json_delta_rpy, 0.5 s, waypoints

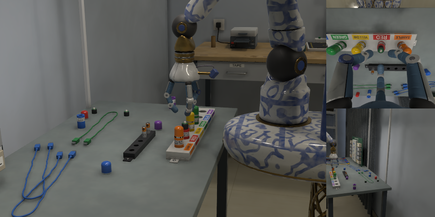R 354 28 121, 1 -1 -100, 50 87 -1, 40, tips 0 -28 146, 24 14 147, -24 14 147. Base. Camera 61 1266 489, 27 -92 -28, -96 -28 -2

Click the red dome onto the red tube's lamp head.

{"arm": {"position": {"x": -0.1, "y": -0.1, "z": -0.3}, "rotation": {"roll": 0.0, "pitch": 0.1, "yaw": 0.0}, "grip": 0.29, "thumb": {"thumb_x": 0.0, "thumb_y": 0.3, "thumb_z": 0.3}, "index": {"index_x": 0.1, "index_y": 0.2, "index_z": 0.1}, "middle": {"middle_x": -0.3, "middle_y": 0.0, "middle_z": 0.1}}, "base": {"forward": 24.0, "left": -20.7, "turn_left": 0.0}}
